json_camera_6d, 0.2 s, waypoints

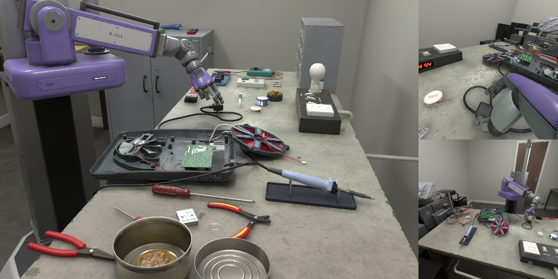R 31 -153 1371, 48 77 42, 19 38 -91, 50, tips 15 15 122, 23 80 123, 7 80 123, -8 32 78, -18 32 70. Camera 455, 0 -92 -39
{"arm": {"position": [0.031, -0.153, 1.371], "rotation": [0.858, -0.512, -0.036, 0.189, 0.381, -0.905], "gripper": 0.050, "thumb": [0.015, 0.015, 0.122], "index": [0.023, 0.080, 0.123], "middle": [0.007, 0.080, 0.123], "ring": [-0.008, 0.032, 0.078], "little": [-0.018, 0.032, 0.070]}}

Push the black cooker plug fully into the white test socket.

{"arm": {"position": [0.031, -0.137, 1.377], "rotation": [0.858, -0.511, -0.040, 0.189, 0.388, -0.902], "gripper": 0.050, "thumb": [0.015, 0.015, 0.122], "index": [0.023, 0.080, 0.123], "middle": [0.007, 0.080, 0.123], "ring": [-0.008, 0.031, 0.077], "little": [-0.018, 0.033, 0.071]}}
